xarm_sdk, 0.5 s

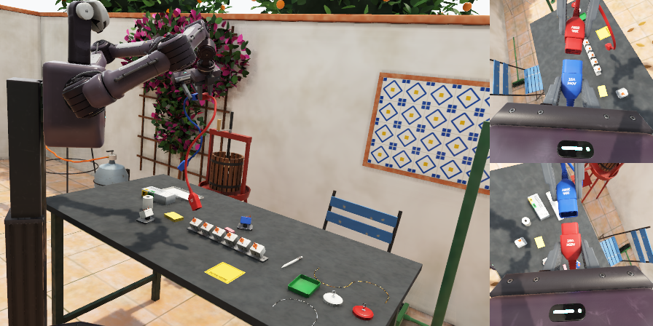R 529 75 549, 19 50 -85, 94 16 31, 33. L 514 178 537, 34 -59 -73, -94 -17 -31, 33. Base. Camera 69 -1440 660, 40 89 -23, 92 -38 11
right.set_servo_cartesian([528.8, 74.5, 549.3, 160.1, -25.7, 108.4])
right.set_gripper_position(253)
left.set_servo_cartesian([513.7, 178.3, 536.9, -157.2, -37.8, -94.5])
left.set_gripper_position(254)
base.move(0.0, 0.0, 0.0)

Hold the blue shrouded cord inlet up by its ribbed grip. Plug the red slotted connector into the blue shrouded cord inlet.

right.set_servo_cartesian([528.6, 73.9, 549.6, 160.3, -25.6, 108.3])
right.set_gripper_position(0)
left.set_servo_cartesian([513.5, 178.1, 537.4, -157.0, -37.5, -94.6])
left.set_gripper_position(0)
base.move(-0.1, -0.1, 0.0)
